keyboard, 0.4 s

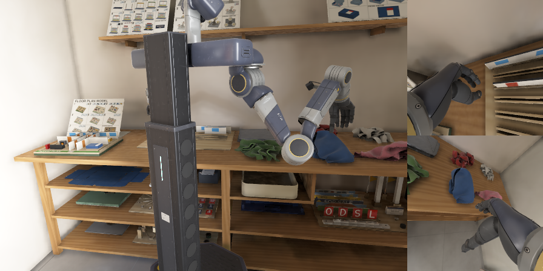R 522 254 998, 0 100 0, 64 0 77, 96, tips 15 -12 123, 21 106 124, 4 106 125, -13 107 122, -28 104 102. L -353 357 1785, 1 100 2, 24 2 -97, 14, tips 15 -32 125, 24 -62 125, 6 -61 126, -10 -40 66, -21 -39 59. Base. Camera 477, -1 26 97, 100 3 0

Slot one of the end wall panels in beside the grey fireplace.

L> d79 w51 e13 j1
